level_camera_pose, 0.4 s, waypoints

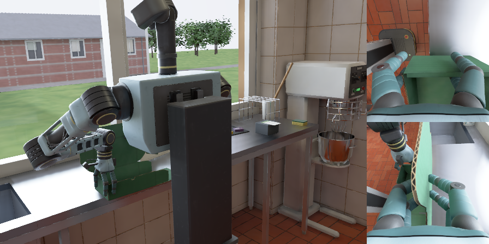R -276 423 1452, -64 56 -53, -62 2 78, 0, tips 19 -6 129, 19 6 129, -19 8 128, -19 -4 127. L -353 578 1262, -8 100 -3, -59 -2 81, 82, tips 19 52 132, 19 -47 132, -19 -47 132, -19 48 132. Base. Camera 1553, -1 24 97, 100 4 0
R431606613436556447438502578000t500500500i500500500m500500500r500500500 L412645565492600497441498581082t500500500i500500500m500500500r500500500 B500500500

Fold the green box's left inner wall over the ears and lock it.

R431608612437556447438504578000t500522486i500470477m500471481r500525483 L409634563509598516441493581093t500503499i500492499m500493499r500506499
